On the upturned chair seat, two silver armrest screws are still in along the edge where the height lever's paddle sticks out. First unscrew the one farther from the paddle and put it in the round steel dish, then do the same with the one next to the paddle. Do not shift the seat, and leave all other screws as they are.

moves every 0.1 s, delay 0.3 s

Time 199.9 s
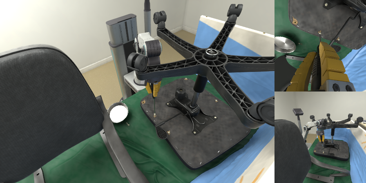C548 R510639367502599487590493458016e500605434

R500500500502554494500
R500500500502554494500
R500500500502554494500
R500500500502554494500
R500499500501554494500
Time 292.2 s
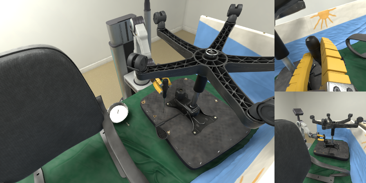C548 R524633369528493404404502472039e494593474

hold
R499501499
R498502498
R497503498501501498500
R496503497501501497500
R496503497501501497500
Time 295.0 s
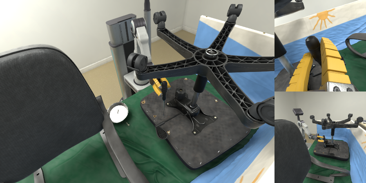C548 R523637368527490404404504473039e495593469

R495508496508502507500
R496508496510501509500
R497508495511501510500
R498508494513500510500
R498509494514500509500
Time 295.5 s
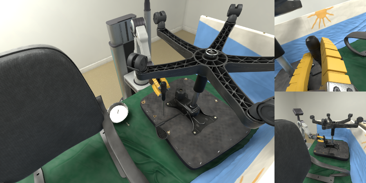C548 R522637368526495403403504474039e494593471

R498509494514500508500
R498510493515500506500
R498510493516501504500
R498511494516502502500
R499511495517502501500
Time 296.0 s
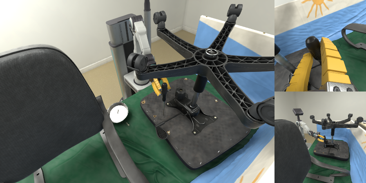C548 R522637366525519405403501475040e492593479

R499511496518503500500
R499511496518504499500
R499510497517504499500
R499510498517503500500
R499509499516502502500
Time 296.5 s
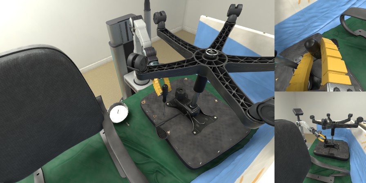C548 R523637364523544413403509479038e492593478

R499509499516501504500
R499509499515500505500
R499510499515500505500
R499510500516500505500
R498510500516500505500
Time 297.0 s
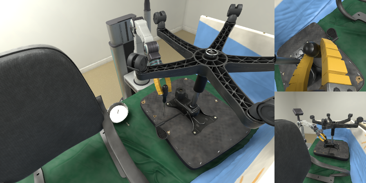C548 R523637364519566427402515487036e494593471

R498509500516500506500
R497509501516499506500
R497509501516499506500
R497508501517500506500
R497508501517500506490
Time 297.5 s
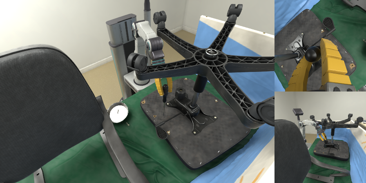C548 R523638365514583447401511490035e497595460

R498508501517500505500
R498508502516500505500
R499508502515500505500
R499508501512500504500
hold
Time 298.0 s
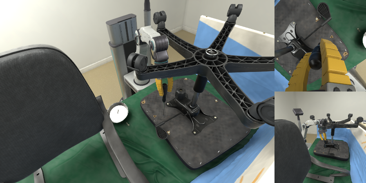C548 R523638366508596472400506492033e502600444

hold
hold
hold
hold
hold
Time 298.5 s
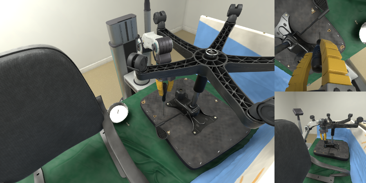C548 R523638367504599485400503492033e505606434

R500509498
R500511497
R500513497
hold
R499512497502500501490
R499510497502500501490
R500510497502500500490
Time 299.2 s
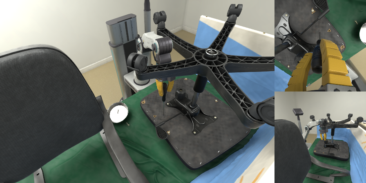C548 R523639367504599485400503492034e504606434

R501511497501500500490
R501511497
R500507499501500500490
R500506499501500500474
R500507498500500500500
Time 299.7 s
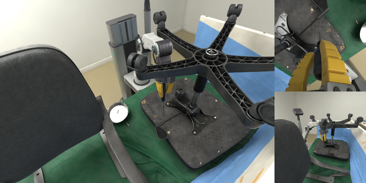C548 R523641367504599487400503492027e504606434

R500508498
R500497500500500500500
hold
hold
hold
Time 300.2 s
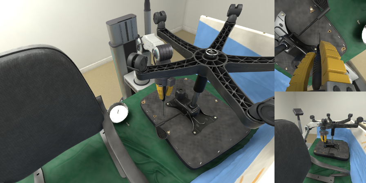C548 R523645366503599487400502492022e504606435

hold
R499501500
R500505500
R500509499
R500511498
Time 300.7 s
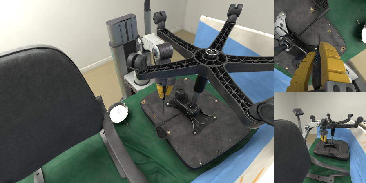C548 R523644366503599487400502492018e504606434

R500514497
R501514497
hold
R500510497
hold
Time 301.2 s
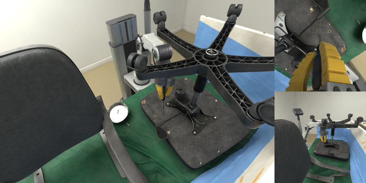C548 R523645366504599486400503492019e504605435

hold
R501510498
hold
hold
R501510498501500500510
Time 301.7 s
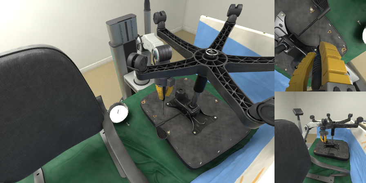C548 R523646366504599486400503492019e504605436

R501510498501500500503
R501509498
R500508497
R500507497502500501490
R500505498501500500473
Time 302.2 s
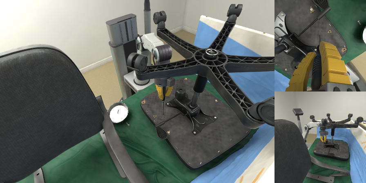C548 R523646367504599486400503492019e504605436

hold
hold
R500505498501500500500
hold
hold
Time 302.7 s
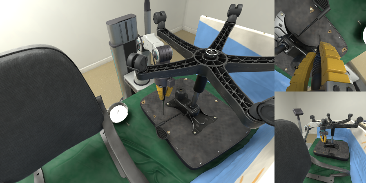C548 R523646366504599487400503492018e504605436

R499493500
R496486502500498500500
R485485506497489501500
R472490510493480502500
R465494511491475504500
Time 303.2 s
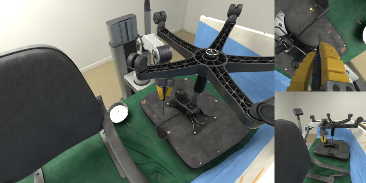C548 R523645366503599487400502492017e504606435

R464498511491474505500
R467500509492478506500
R472500508493482506500
R479500506495487505500
R485500503497491504500
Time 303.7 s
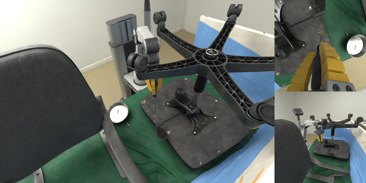C548 R511641371504598478407495463016e497598449

R491500501
hold
R499500500500500500500
hold
hold
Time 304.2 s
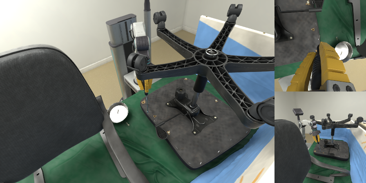C548 R500641375502595470422483440016e494595458

R500498499
R500494499e500494500
R500490500e500489500
R500486500e500485501
R500483500e500482500
R500479499e500479500
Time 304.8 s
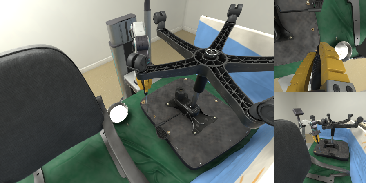C548 R500640375502595470422483440016e494594458

R500477499e500479499
R500474499e500480499
R500476499e500480499
R500479500e500479500
R500479500e500479500
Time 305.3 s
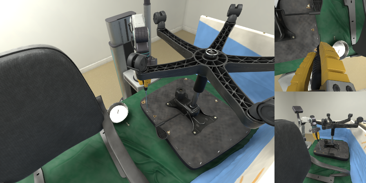C548 R500629375502595470422483440016e494584458

R500478500e500479500
R500480499e500479500
R500481499e500479500
R500479500e500479500
R500479500e500479501
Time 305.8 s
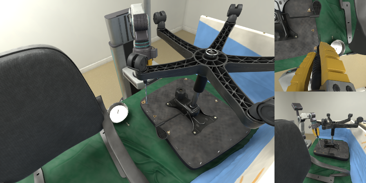C548 R500617375502595470422483440016e494573458

R500479499e500479500
R500480499e500479500
R500478500e500479500
R500479500e500479500
R500480499e500479500
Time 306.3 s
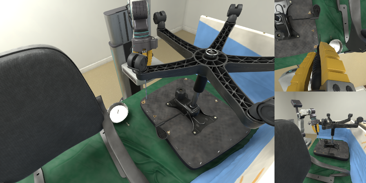C548 R500605375502595470422483440016e494562458

R500480499e500479500
R500478500e500479500
R500479500e500479501
R500480499e500479500
R500480499e500479500
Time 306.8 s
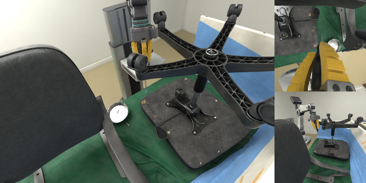C548 R500594375502595470422483440016e494550458

R500479499e500479500
R500478500e500479500
R500479500e500479500
R500480499e500479500
R500480499e500479500
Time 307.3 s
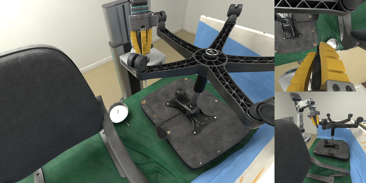C548 R500583375502595470422483440016e494539458

R500479500e500479500
R500479500e500479501
R500480499e500479501
R500483499e500479501
R500487499e500482501
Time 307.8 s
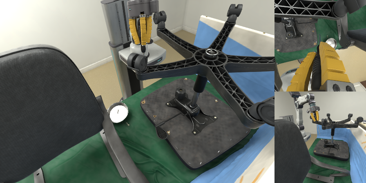C548 R500571375502595470422483440016e494527458

R500491499e500488501
R500495500e500495501
hold
hold
hold
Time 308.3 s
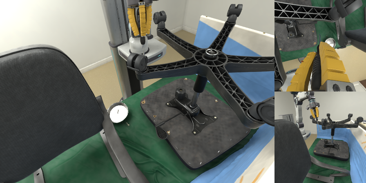C548 R500563375502595470422483440016e494517458

R507505502500493502500
R516513506500484504500
R524520509500475506500
R531524512500468507500
R534526514500465508500
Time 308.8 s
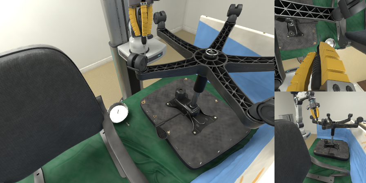C548 R501564376503595470424482437016e494517459

R533526514499465507500
R530523513499466507500
R526520513499465508500
R523518512499465508500
R521517512498466507500
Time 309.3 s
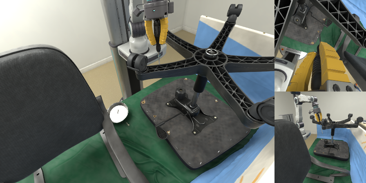C548 R517578382507596473480475405016e496516462

R518515510498470506500
R515512508499476505500
R511509506499482504500
R508506504499488502500
R504502502500494501500
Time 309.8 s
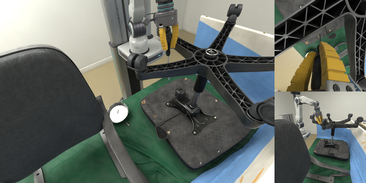C548 R528588388510596475541474413016e498516463

hold
hold
hold
R501500500
R503500502500499500500
R504500503500498500500
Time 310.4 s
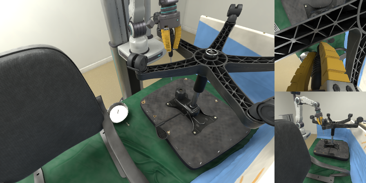C548 R531590389510597477555475420016e499516463

R504499503
R504499503500498500500
R505500503
R505500504500498500500
R504500504
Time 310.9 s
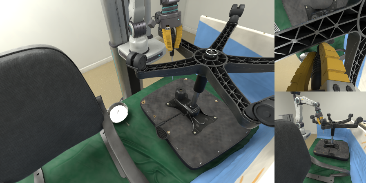C548 R533590390511597477556475421016e499516463

R503500504500499500500
R503500504500498500500
R504499504
R504499504500498500500
R504500504
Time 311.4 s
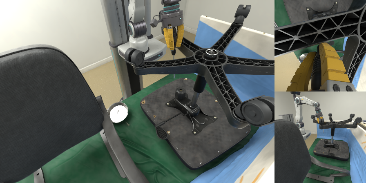C548 R535590393511597477559475423016e499516464

R504500504500499500500
R504500504500498500500
R504500504500498500500
R504500504500498500500
R504499503
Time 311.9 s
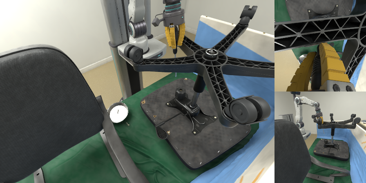C548 R538590395512597477561475425016e499516465

R504499503500498500500
R505500503
R505500504500498500500
R505500504500498500500
R504499503500498500500
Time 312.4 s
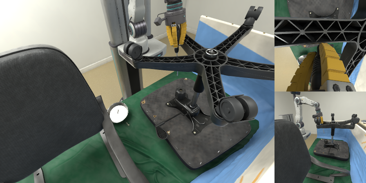C548 R540590397513597478564475427016e499516466

R504500503
R505500503500498500500
R505500503
R504499503500498500500
R504500503
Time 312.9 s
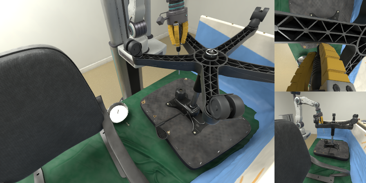C548 R542590399514597478566475429016e500516467

R504500502500499500500
R503500501500499500500
R502500501500499500500
R502500501
hold
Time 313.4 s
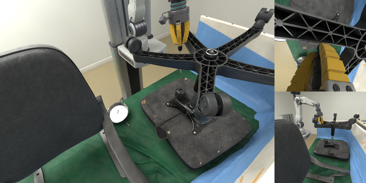C548 R545590400514597479568475431016e500516467

R501499500500499500500
hold
hold
R499498500
R495489504501501500500
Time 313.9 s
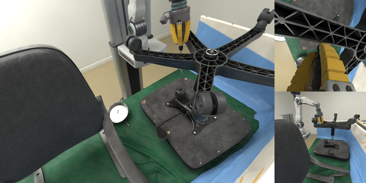C548 R546590401515597479569475432016e500516467

R490476508501501501500
R484461511501501501500
R482449510500502501500
R485443500498503499500
R490441488496504497500
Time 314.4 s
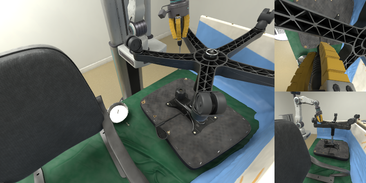C548 R543582404514597479568476431016e498515470

R495444476494505496500
R497448467492506495500
R494458456492508496500
R489471447493510496500
R484491441495511498500
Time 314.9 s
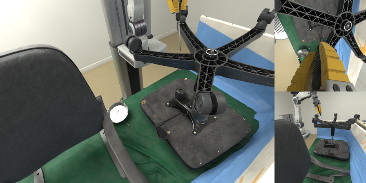C548 R537552400516594471562467429016e496515473

R479507439497511499500
R477519440499510500500
R476525443501510500500
R477533448502509501500
R478540453503507501500
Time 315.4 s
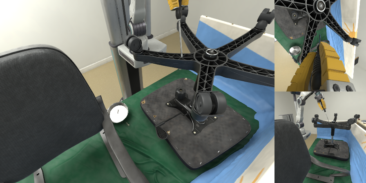C548 R531543376515591461548459423016e501519454

R480547461504506501500
R483552468505505501500
R487557475506504502500
R491560481507502502500
R497561487507501502500
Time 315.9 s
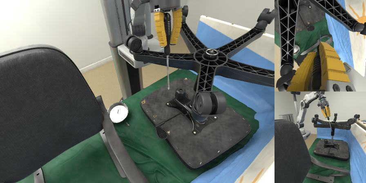C548 R518565349507593465536465414016e502528433

R504560492506500501500
R512559497506498501500
R518558500506496501500
R520558498506496502500
R518557495506497502500
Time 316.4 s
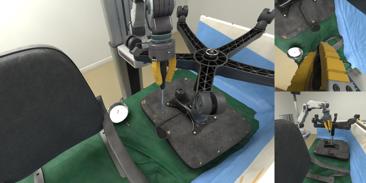C548 R517597341504597477535477409016e502537421

R514550493505498501500
R511540493504498501500
R507528495503499501500
R504519497502499501500
R502509499
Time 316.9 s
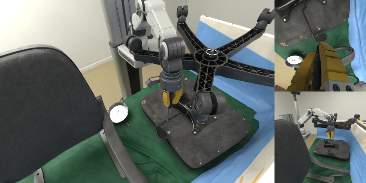C548 R526627339503599489541489409016e508552410

R501503500500500500500
hold
hold
hold
hold
R499498501
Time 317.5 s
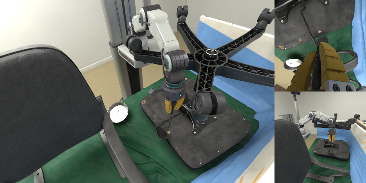C548 R528634337502600491542491410016e511560406

hold
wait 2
R500502499501521498500
R500504498502543497500
R499505498502551496500
R499505498502551496500
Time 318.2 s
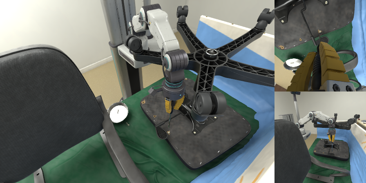C548 R527634337502600491538491408016e510559406

R499504498501551496500
R499504499501551496500
R498505499501552496500
R498505499502552496500
R499504500502551496500
